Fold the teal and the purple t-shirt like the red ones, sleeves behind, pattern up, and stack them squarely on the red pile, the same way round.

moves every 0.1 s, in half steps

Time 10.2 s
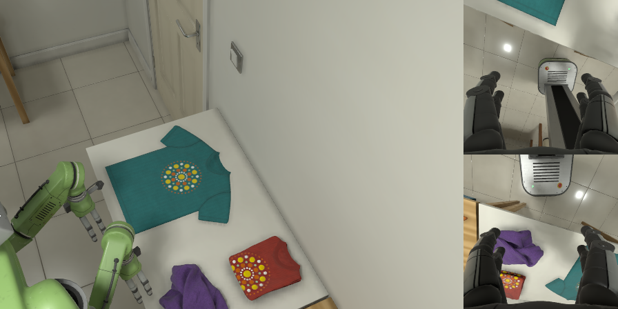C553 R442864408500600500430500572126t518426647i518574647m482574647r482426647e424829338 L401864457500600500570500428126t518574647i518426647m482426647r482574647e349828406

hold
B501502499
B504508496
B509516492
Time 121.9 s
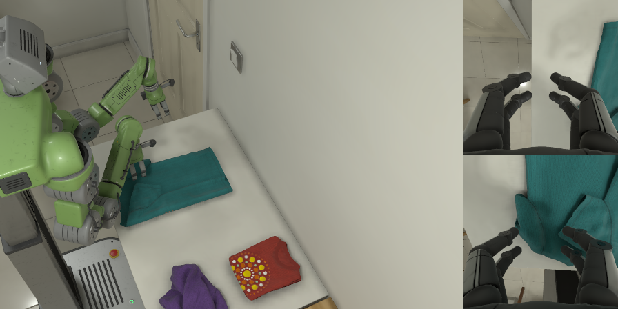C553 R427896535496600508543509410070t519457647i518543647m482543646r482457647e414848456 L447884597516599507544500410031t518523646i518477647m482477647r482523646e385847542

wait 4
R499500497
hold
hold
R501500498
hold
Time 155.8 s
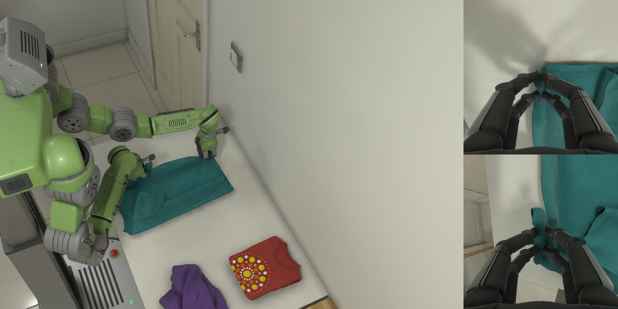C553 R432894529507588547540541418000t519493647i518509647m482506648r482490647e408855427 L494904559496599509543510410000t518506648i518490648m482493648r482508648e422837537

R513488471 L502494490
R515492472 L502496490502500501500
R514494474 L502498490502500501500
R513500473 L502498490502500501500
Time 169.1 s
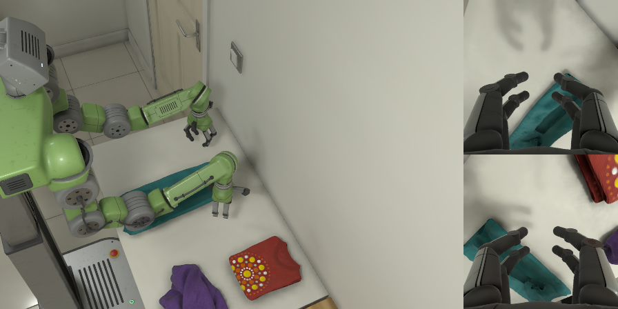C553 R512887488502600500480501402040t519472647i518528647m482528647r482472647e444841454 L489888566502600501589499454040t518528647i518472647m482472647r482528647e415838541

R502506529502528501500 L507504485499472502500
R502506529499528502500 L507504485498472499500
R502506529499528502500 L508506484498474499500
R501508531500526500500 L508506484499474502500
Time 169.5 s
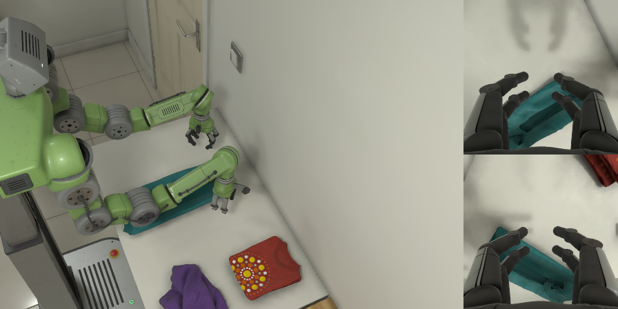C553 R513888494501600500461500408040t519472647i518528647m482528647r482472647e447841457 L491890563501600500596499473040t518528647i518472647m482472647r482528647e417838541

R501508531500526500500 L508506484499472502500
R499508530500528500500 L508506484500472500500
R498510532502528501500 L508506482500474500500
R498510532502526501500 L509506480500474500500
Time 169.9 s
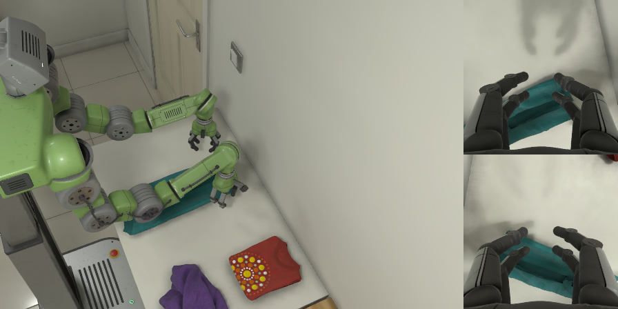C553 R513891501500600500443500418040t519472647i518528647m482528647r482472647e449841461 L493891560500600500600500493040t518528647i518472647m482472647r482528647e419838539

R501510531500526500500 L508508482500472500500
R500510533500528500500 L507510481500472500500
R500512533500528500500 L509508480500472500500
R497512534501528498500 L507510479498472499500
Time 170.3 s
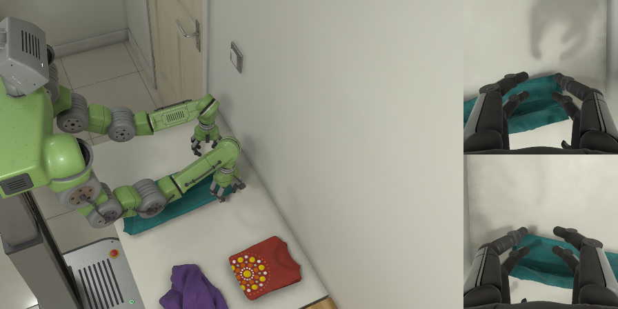C553 R514893508499600500428499431040t519472647i518528647m482528647r482472647e451840465 L495893556500600500599500513040t518528647i518472647m482472647r482528647e420838538

R497518540501530498500 L509516476498470499500
R494522546501532498500 L513522471500468500500
R493528548500530500500 L514528469500470500500
R494532541502526501500 L513532473500474500500
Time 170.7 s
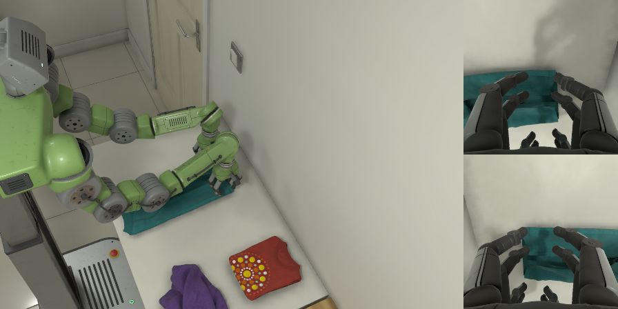C553 R513898518500600499414499448040t519472647i518528647m482528647r482472647e453839470 L498898550500600500594500535040t518528647i518472647m482472647r482528647e422839536

R496530529503518499500 L507532479501482498500
R495530515501510498500 L504530486501490498500
R496528505 L499528493
R497526501 L499526497
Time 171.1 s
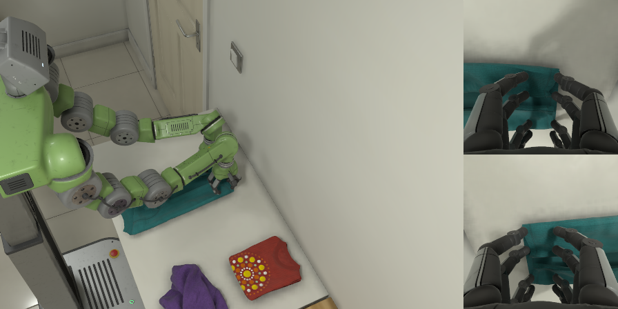C553 R513905522500600500410500456040t519472647i518528647m482528647r482472647e454839473 L500905547500600500590500543040t518528647i518472647m482472647r482528647e423839535

R498524499 L496524500
R498520499 L497520501
R498514499 L498514499
R498508499 L498508499
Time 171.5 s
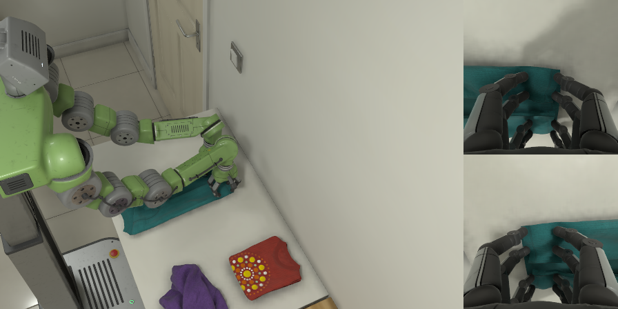C553 R513909522500600500410500456041t519472647i518528647m482528647r482473646e454839473 L500909547500600500590500543040t518528647i518472647m482472647r482528647e424839535

R496506498500502500500
L497508501
Lt501500500
hold
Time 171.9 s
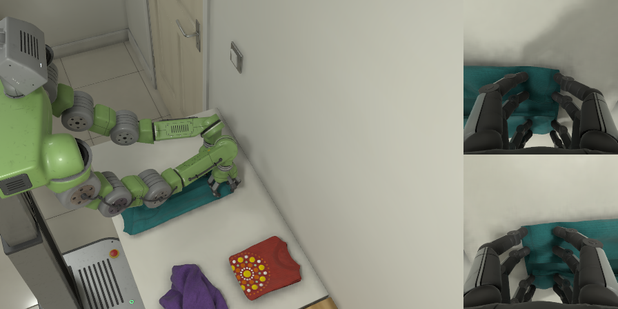C553 R513909522500600500410500457040t519472647i518528646m482528647r482473646e454839473 L500909547500600500590500543040t519528647i518472647m482472646r482528647e424839535

Rt500501500i500499500m500499500 Lt500499500i500501500r500499500
Rt500505500i500495500m500495500r500504500 Lt500495500i500505500m500505500r500495500
R495506497 L495506497
Rt500505500m500495500 L493506497t500495500i500505500r500495500
R494506495t500505500i500495500m500495500r500504500 L490506498t500495500i500505500m500505500r500495500
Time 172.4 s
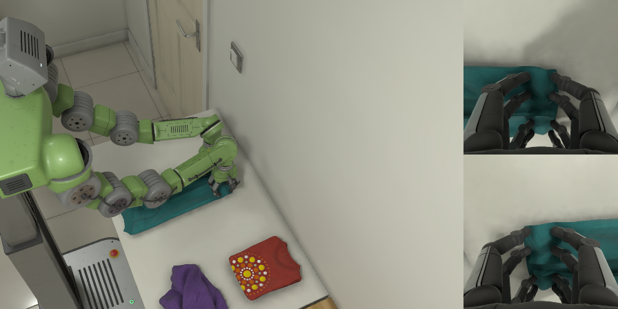C553 R513910522500600500410500457031t519478647i518524646m482524646r482476646e454839473 L500909547500600500590500543031t519522647i518476646m482476646r482523647e424839535

R492506494t500505500m500495500 L490506498t500495500i500505500r500495500
R492506494t500505500i500496500r500504501 L490506498t500495500i500505500m500504500r500495500
R491506496t500505500i500496500m500496500r500504501 Lt500495500i500504500m500504500r500495500
R492506494t500505500i500496500m500496500 L493506497t500495500i500504500m500504500r500495500
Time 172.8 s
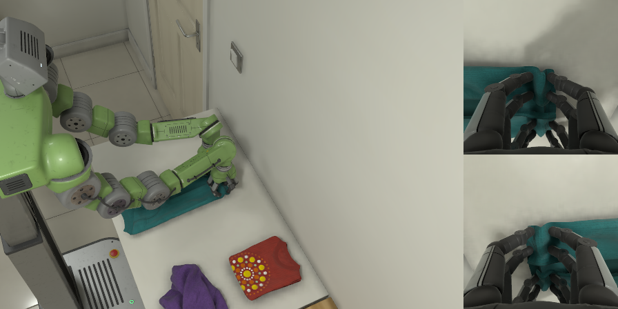C553 R512910522501600500410501457020t519484647i518520646m482519646r482479647e453840472 L499909546500600500590500543020t519516647i518480646m482480646r482517647e422840534

R490506493t500505500i500496500m500496500r500505500 L491506496t500495500i500504500m500504500r500495500
R490506493t500505500i500496500m500496500r500505500 L490506498t500495500i500504500m500504500r500495500
Rt500505500i500496500m500496500r500505500 L490506498t500495500i500504500m500504500r500495500
R492506494t500505500i500496500m500496500r500505500 L490506498t500495500i500504500r500495500
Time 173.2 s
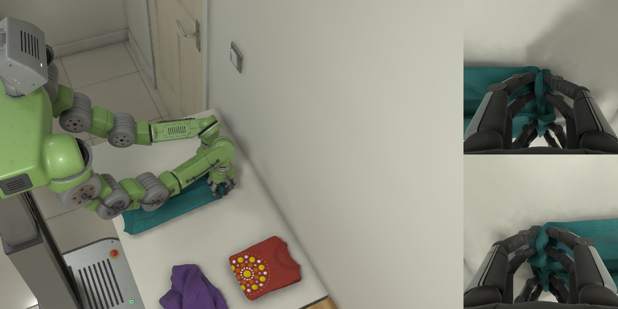C553 R511909521501600501410501457011t519489647i518516646m482515646r482483646e452841471 L498909546501600500590499543010t519510647i518485646m482485646r482513647e421841534

R490506493t500506499i500496500m500496500r500505500 L489506495t500495500i500504501m500504501r500495500
R490506493t500506499i500495500m500496500r500505500 L489506495t500495500i500504501r500494500
R491506496t500506499i500496500m500496500r500505500 Lt500495500i500505500m500504500r500494499
R491506496t500505500i500495500m500496500r500505500 L490508498t500494500i500506500m500505500r500493499
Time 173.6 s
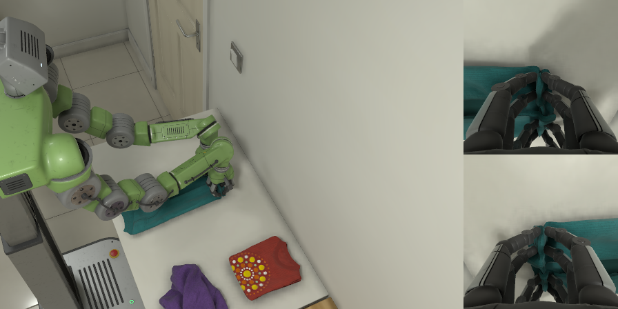C553 R510909521501600500410501457003t519494647i518513647m482511646r482487647e451842471 L497909546501600500590499543004t519507648i518487647m482487647r482510648e420842534

Rt500504500i500495500m500496501r500505500 Lt500498500i500506500m500506500r500492499
Rt500501499i500494499m500495500r500506499 Lt500499499i500502499
Ri500493499m500494499r500507499 Lm500507499r500497498
Ri500498499m500493499r500505499 Lt500493497i500507497m500507497r500492496
Rt500510496i500488495m500488495r500513495 Lt500482491i500524489m500523488r500475487
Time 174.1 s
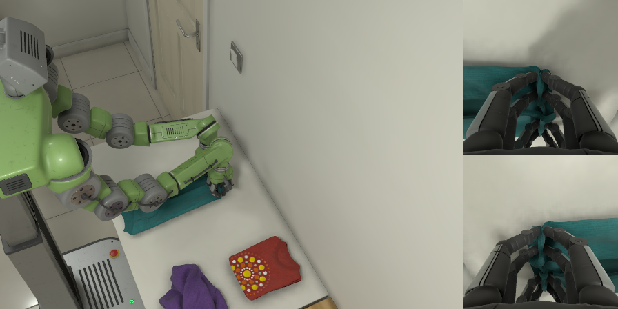C553 R509909521501600500410501457003t519492647i518511647m482509648r482488648e450842471 L497909545501600500590499543002t519507647i518489647m482490647r482509648e420842534

Rt500521489i500473485m500473485r500528485 Lt500472484i500537478m500535477r500461475
Rt500530481i500461473m500461472r500540472 Lt500468479i500543470m500541470r500455467
Rt500531479i500459470m500460470r500541470
Ri500459471m500461471r500540471
Lr500457468
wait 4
R497504497 L495506497
R495500496 L495502497
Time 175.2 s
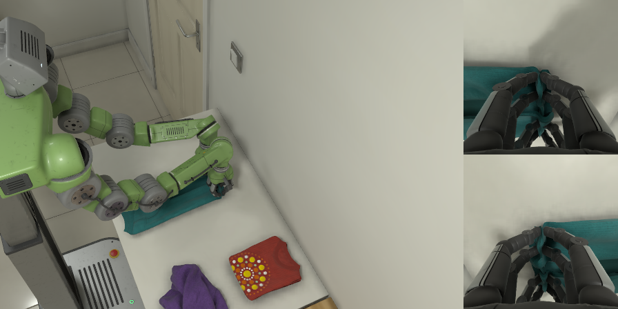C553 R509910521500600500410501457000t518494647i518510647m482507646r482490646e450842471 L497909545501600500590499543000t519505647i518489647m482491647r482508647e420842534

R495496496500500500500 L492498498
R495490496 L492492498500500500500
R495484496501500498500 L495484497501500498500
R496478498 L495478497502500496500
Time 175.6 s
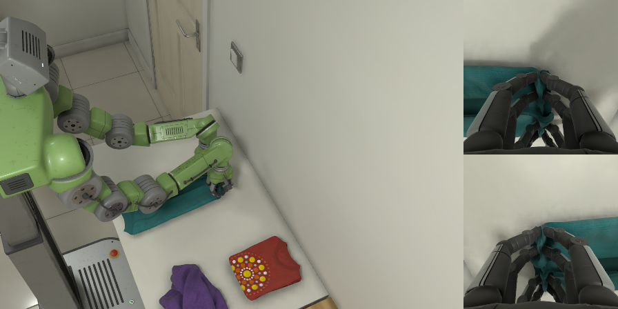C553 R509908520501600501410501457000t518494647i518510647m482507646r482490646e449843470 L496908545501600500590499543000t519505647i518489647m482491647r482508647e419843533

R495474497502500496500 L493474497
R493470497502500496500 L493470497502500496500
R491466496503500495500 L491466496503500495500
R487462494503500495500 L487464494503500495500
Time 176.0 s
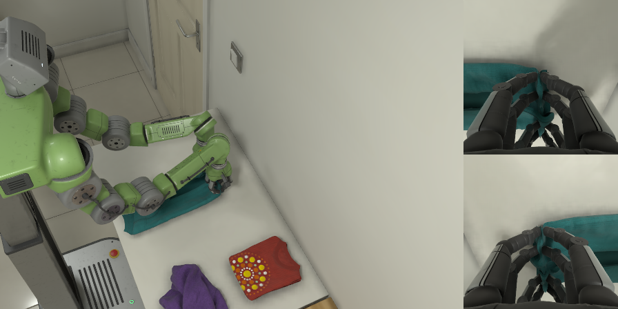C553 R508902520504600502410504457000t518494647i518510647m482507646r482490646e447844468 L495902545504600502590495543000t519505647i518489647m482491647r482508647e415844533

R483460490503500495500 L484460492504500495500
R479458488503500493500 L481458489505500494500
R475458486504500491500 L475458486503500493500
R474458486504500491500 L472458485503500493500
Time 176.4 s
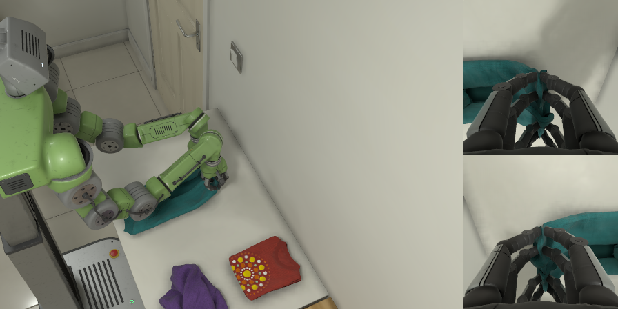C553 R504893518509599505410511457000t518494647i518510646m482507646r482490646e441846464 L491893543509599504590490543000t519505647i518489647m482491647r482508647e410846531

R470462484503500493500 L470460484503500493500
R468466483503500493500 L470466484504500491500
R470470484503500493500 L470470484503500493500
R471470482503500493500 L468472483505500494500
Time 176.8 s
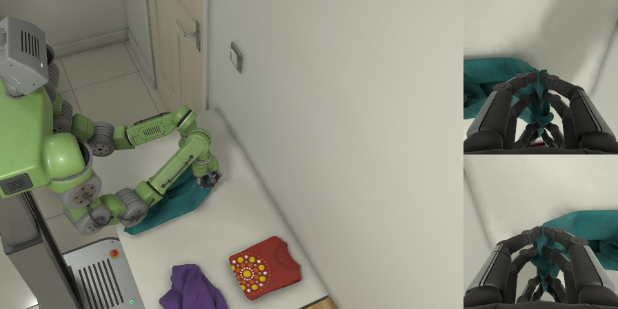C553 R498886515515598508411517457000t518494647i518510646m482507646r482490647e435848460 L485886540516599507589483543000t519505647i518489647m482491646r482508648e402849529

R467472480503500493500 L467472480503500493500
R463474481502500492500 L465472480503500493500
R461474480502500492500 L461474480503500493500
R461474480503500493500 L459476479503500493500
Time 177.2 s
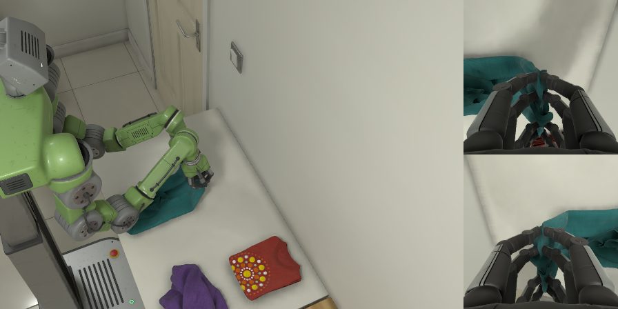C553 R491880511521597510412524458000t518494647i518510646m482507646r482490647e428850454 L478880536521597510588476542000t519505647i518489647m482491646r482508648e394850527

R459476479503500493500 L459476479505500494500
R457478478503500493500 L460478477505500494500
R458482476503500493500 L458482476503500493500
R458484476503500493500 L457484478503500493500
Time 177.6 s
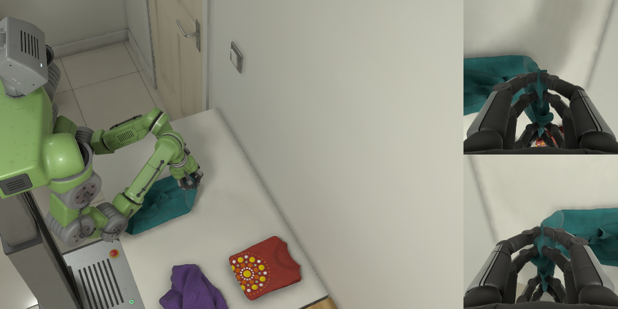C553 R483875506527595513414530459000t518494647i518510646m482507646r482490647e420851447 L470875531527595513586470541000t519505647i518489647m482491646r482508648e385852525

R458488476503500495500 L457488478503500493500
R459492479503500495500 L458492476503500495500
R459498479503500495500 L460498477502500496500m500540472
R459502479502500496500 L461502480502500496500
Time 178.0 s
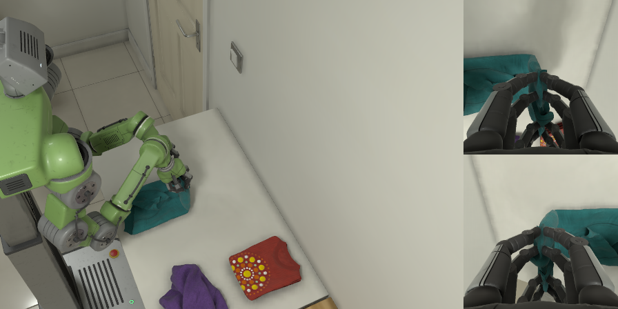C553 R474873502531594515416535459000t518494647i518510646m482507646r482490647e413853440 L461874526531594515585466541000t519505647i518489647m482491646r482508648e376853525

R460508477502500496500m500462472 L459506479502500496500
R460512477502500496500 L457512478502500496500
R457516478502500496500 L457516478502500496500
R457518478502500496500 L460520477502500496500
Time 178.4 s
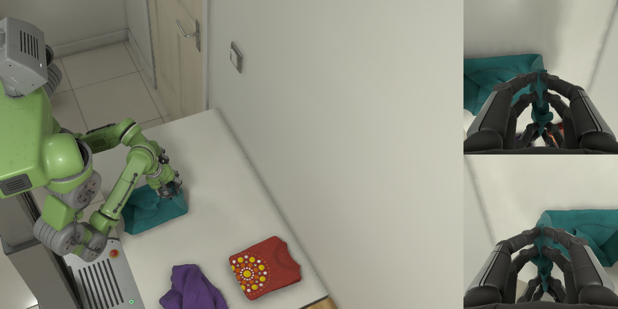C553 R466876497534593517417538460000t518494647i518510646m482507646r482490647e407854431 L453876522534593516584462540000t519505647i518489647m482491646r482508648e366855526

R460522477502500496500 L460522477502500496500
R462526478 L459524479
R461528480501500498500 L461526480501500498500
R463528481 L463528481501500498500
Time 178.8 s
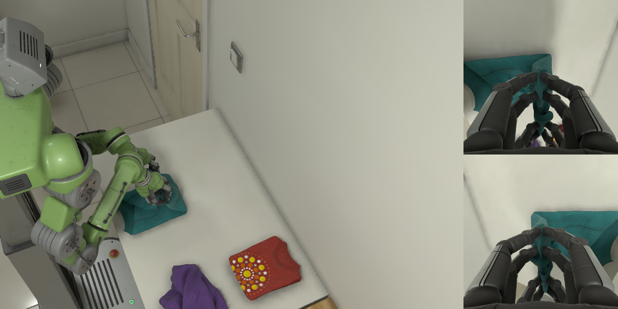C553 R458881493536592517417540460000t518494647i518510646m482507646r482490647e401854420 L445881518536592517583460540000t519505647i518489647m482491646r482508648e356856530

R465528481501500498500 L465530481
R466528482 L468530483
R470528484 L470528484
R472532485 L472530485
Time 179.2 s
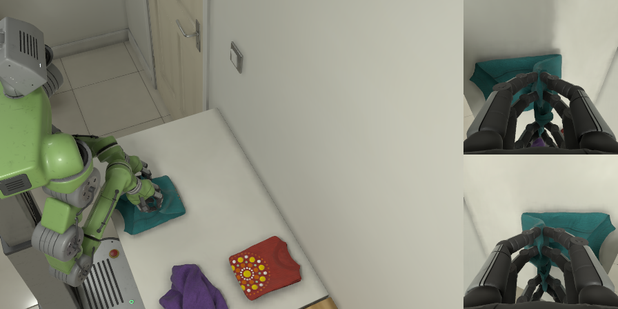C553 R451887489537591518418541460000t518494647i518510646m482507646r482490647e400853410 L438887514537591517582460540000t519505647i518489647m482491646r482508648e350856535

R474534486 L474534486
R475534486499500502500 L477534487
R479534488 L479534488499500502500
R481534489499500502500 L480534491
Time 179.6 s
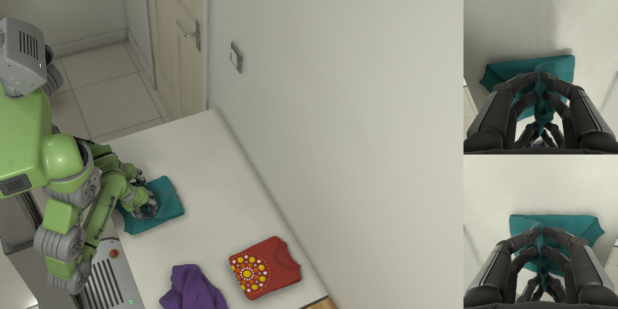C553 R446894486536592517417540460000t518494647i518510646m482507646r482490647e400852404 L433894511536592517583460540000t519505647i518489647m482491646r482508648e347855539

R484532491499500502500 L482532492499500502500
R485528493 L485528493499500502500
R489526495499500502500 L490526493
R491522496 L492522494499500502500
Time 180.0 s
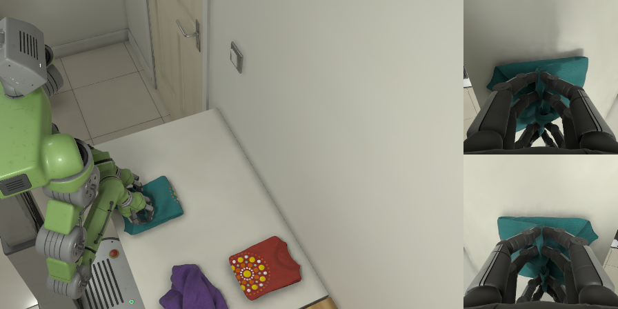C553 R443901485535592517417539460000t518494647i518510646m482507646r482490647e401851401 L430901509535592517583461540000t519505647i518489647m482491646r482508648e345855541

R493518497501500503500 L493516497
R493514497 L495512497497500501500
R496508498 L496510498
R498504499
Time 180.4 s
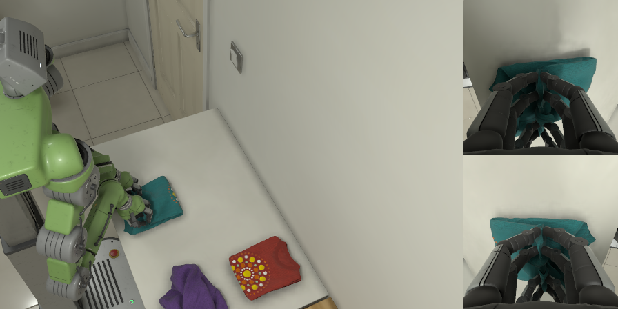C553 R442904484534593517417538460000t518494647i518510646m482507646r482490647e401851399 L429904509534593516583462541000t519505647i518489647m482491646r482508648e345855542

L497502501
hold
R500500500
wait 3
L500500500
L503500499
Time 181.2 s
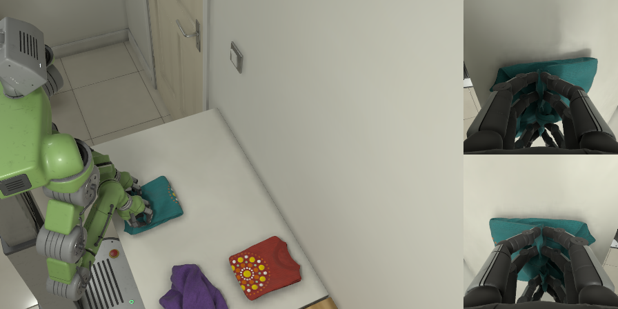C553 R442904484534593517417538460000t518494647i518510646m482507646r482490647e401851399 L428904509534593516583462540000t519505647i518489647m482491646r482508648e344855542

hold
L500500500
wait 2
R500500500498500499500t500527483i500463476m500466477r500536476 Lt500473483i500539475m500536476r500461472
Rt500510492i500481489m500484490r500518489 Lt500490492i500520489m500518489r500480487
